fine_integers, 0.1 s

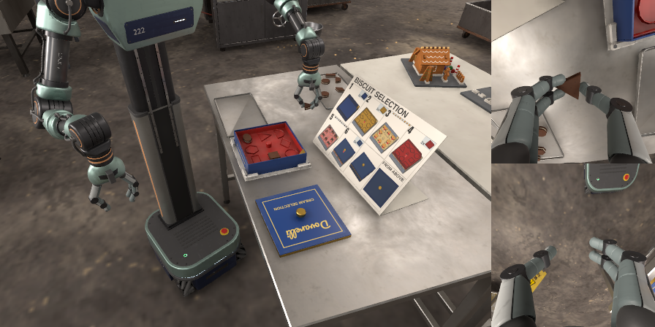R 402 -340 154, 0 0 -100, 0 100 0, 50, tips 0 -34 145, 12 33 146, -12 33 146. L 312 487 99, 0 0 -100, -66 -75 0, 19, tips 0 17 145, 12 -19 146, -12 -19 147. Base. Camera 1137 -426 822, -62 44 -65, 60 80 -4
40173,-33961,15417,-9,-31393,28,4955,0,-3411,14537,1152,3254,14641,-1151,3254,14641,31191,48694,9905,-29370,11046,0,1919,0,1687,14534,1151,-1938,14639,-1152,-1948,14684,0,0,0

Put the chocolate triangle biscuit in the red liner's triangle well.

40175,-33933,15419,-8,-31396,7,4944,0,-3379,14509,1151,3278,14644,-1152,3278,14643,31442,43287,10398,-29789,9888,16,375,0,1095,14318,1151,-1566,14522,-1152,-1436,14546,6,15,1
